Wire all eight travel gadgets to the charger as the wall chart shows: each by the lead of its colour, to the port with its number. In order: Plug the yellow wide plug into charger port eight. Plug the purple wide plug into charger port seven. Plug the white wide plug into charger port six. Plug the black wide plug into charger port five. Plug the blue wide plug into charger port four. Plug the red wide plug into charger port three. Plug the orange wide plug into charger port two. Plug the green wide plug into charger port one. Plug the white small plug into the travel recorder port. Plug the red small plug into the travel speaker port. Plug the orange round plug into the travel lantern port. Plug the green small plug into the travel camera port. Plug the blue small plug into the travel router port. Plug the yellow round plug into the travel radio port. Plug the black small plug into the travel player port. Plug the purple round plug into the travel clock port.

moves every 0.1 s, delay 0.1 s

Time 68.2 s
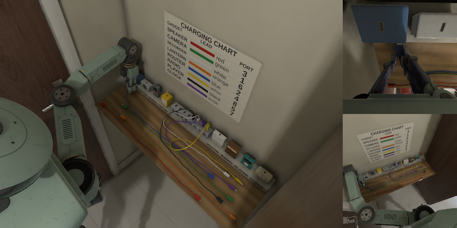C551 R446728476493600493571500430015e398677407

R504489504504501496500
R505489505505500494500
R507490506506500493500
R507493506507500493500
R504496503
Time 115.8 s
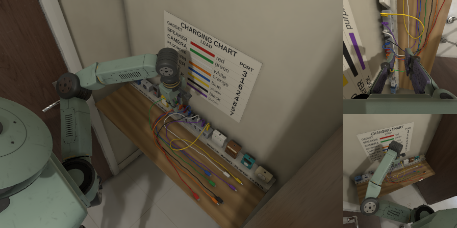C551 R506683406514598515430521432024e414657404

R531506448
R537508455498499501500e549501500
R543512462497499501500e556508500
R547517471497500502500e555506495
R548522474496500503495
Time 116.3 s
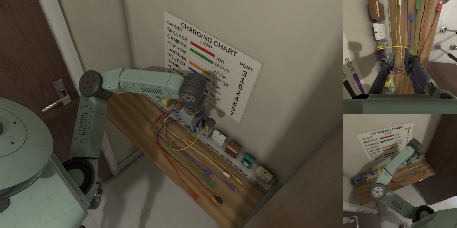C551 R525687381512599512430517430024e437654403

R545527474495499503500
R541534474495500504500
R537539475495500505500
R530543479496500504500
R523549483497500502500
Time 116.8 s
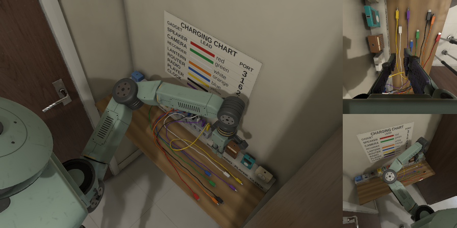C551 R549703367503600504430505429019e465660398

R514546490497500501500
R507538496
R502523500
R500510501
hold
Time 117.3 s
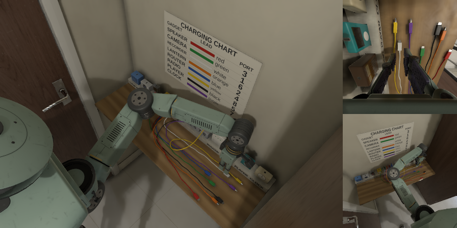C551 R556724361500600500430500429019e474670397

hold
R500508500
R500517500500499500500
R500519500
R500516500
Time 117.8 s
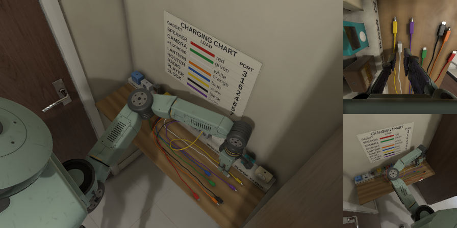C551 R556728361500600500430500429019e473672398

R500513500
R500511500
R500507501
R500502500500500500491
hold
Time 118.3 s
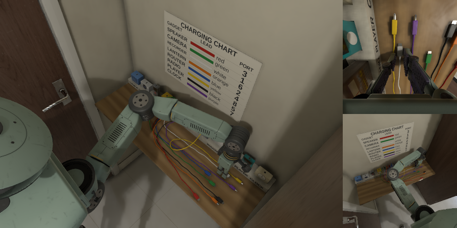C551 R556734361501600500430500428019e473675399

hold
hold
R499500500
R498491500500499501500
R498482501500496501497
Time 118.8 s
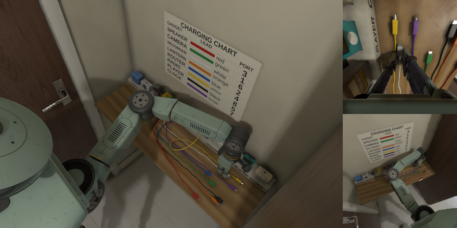C551 R556734362501600500430501428013e473675399

R495483503500484501497
R490489505499471501497
R489495506500464501497
R490498506500461502497
R491500505500459502497
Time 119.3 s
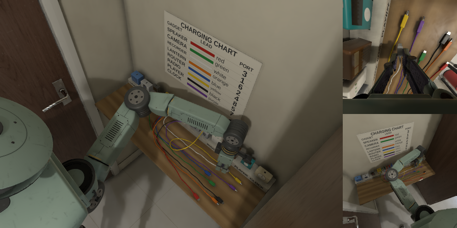C551 R552727364499600500462499407012e470669399

R492500505500460502497
R495499505500460502497e495501503
R496499505500459501497e496507505
R498500506500461501497
R499501507500464501506
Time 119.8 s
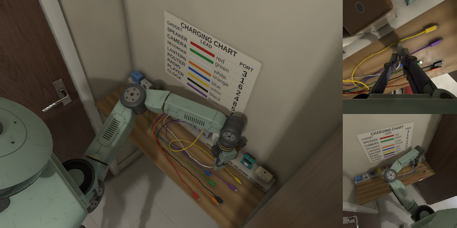C551 R549727366497600498537499407012e466668400

R502507507500475501500
R504512506500486501500
R503510503
hold
R500500500500500499500
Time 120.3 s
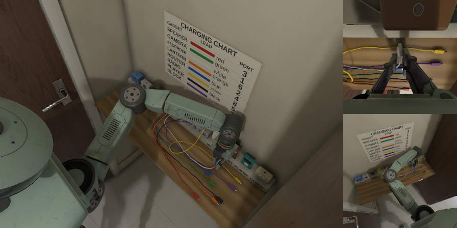C551 R549731369496600496571500429012e466668400

hold
hold
R503500503500500501500
R506500507
R507500507
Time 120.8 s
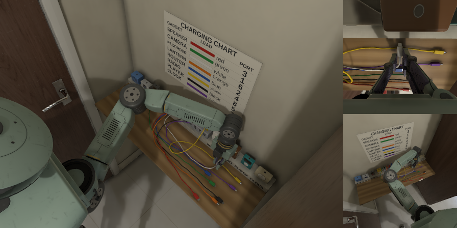C551 R550731370496600496571500429012e466668400

R505500505
R503499503
R502498502
R502495502501500499500
R503493502
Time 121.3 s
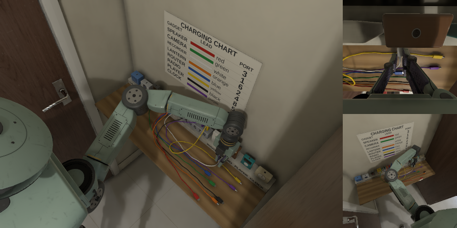C551 R552730372495600496571500429012e468668400

R503492503502499498500
R504492504503499497500
R504491505503500496500
R505491505504500495500
R505493505505500495500e497498501
